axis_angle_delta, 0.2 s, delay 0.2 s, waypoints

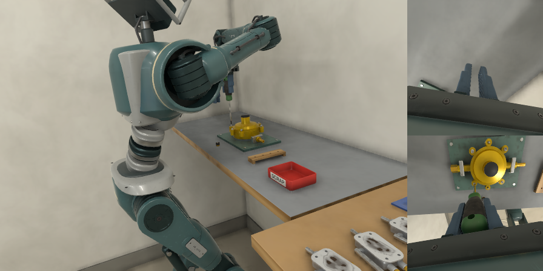R 374 131 218, -2 -2 -100, 7 -100 2, 32. L 463 401 130, 0 0 -100, 96 27 0, 15. Base. Camera -234 -866 380, 41 87 -29, 88 -45 -11

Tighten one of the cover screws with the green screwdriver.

right position: 0.0 -0.1 -0.4; rotation: 0.00 0.00 1.00 41.4; gripper: 0.0
left position: 0.0 0.0 0.0; rotation: -0.61 0.17 -0.78 0.3
